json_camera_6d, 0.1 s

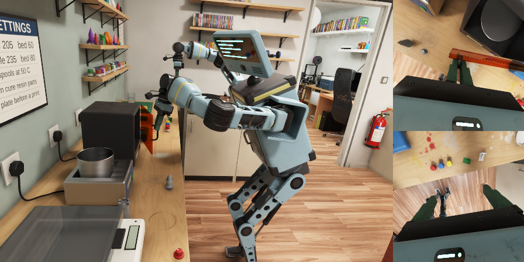R -136 -352 1648, -7 94 33, -9 -33 94, 110. L -180 -17 1093, -31 93 21, -41 -33 85, 8. Camera 543, 7 -94 -33
{"right": {"position": [-0.136, -0.352, 1.648], "rotation": [-0.993, -0.036, -0.113, -0.095, -0.331, 0.939], "gripper": 0.110}, "left": {"position": [-0.180, -0.017, 1.093], "rotation": [-0.857, -0.178, -0.483, -0.410, -0.331, 0.850], "gripper": 0.008}}

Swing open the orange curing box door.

{"right": {"position": [-0.136, -0.352, 1.648], "rotation": [-0.993, -0.036, -0.113, -0.095, -0.331, 0.939], "gripper": 0.110}, "left": {"position": [-0.154, -0.022, 1.115], "rotation": [-0.805, -0.094, -0.585, -0.533, -0.316, 0.785], "gripper": 0.000}}
